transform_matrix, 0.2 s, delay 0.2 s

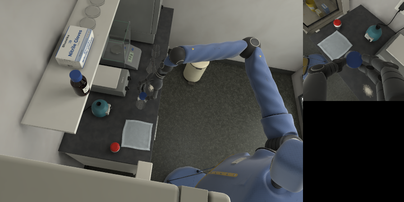R 775 68 1149, 3 48 -88, 100 -2 2, 34, tips 0 -29 176, 15 31 178, -15 24 177. Camera 339 452 2285, 30 -31 -90, -59 -81 8
matrix: 0.005 0.999 0.031 0.775 0.877 -0.020 0.481 0.068 0.481 0.025 -0.876 1.149; gripper: 0.034; thumb: 0.000 -0.029 0.176; index: 0.015 0.031 0.178; middle: -0.015 0.024 0.177

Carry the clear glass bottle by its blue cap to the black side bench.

matrix: 0.012 0.999 0.033 0.779 0.876 -0.027 0.482 0.060 0.482 0.023 -0.876 1.078; gripper: 0.019; thumb: 0.000 -0.006 0.167; index: 0.015 0.007 0.170; middle: -0.015 0.014 0.174
